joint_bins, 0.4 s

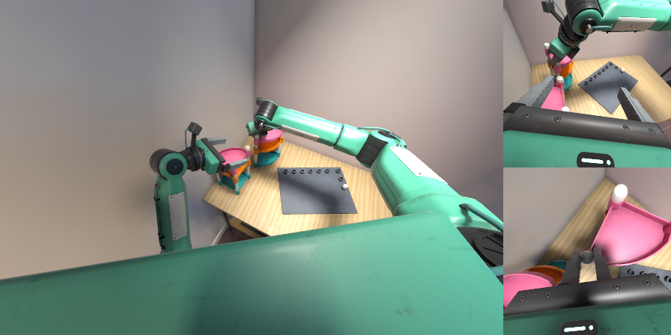R joints 61 30 -74 89 -134 72 47, 698 -120 1075, 44 8 -89, 21 -98 1, 23. L joints 8 -5 -14 130 38 -86 151, 490 0 1215, 46 -77 -44, -86 -51 0, 110. Torso joints 872. Base. Camera 118 -10 1652, 56 -8 -83, -15 -99 0

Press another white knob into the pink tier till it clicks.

131 130 130 136 129 135 130 97 126 128 127 131 127 128 128 255 129 128 128 128
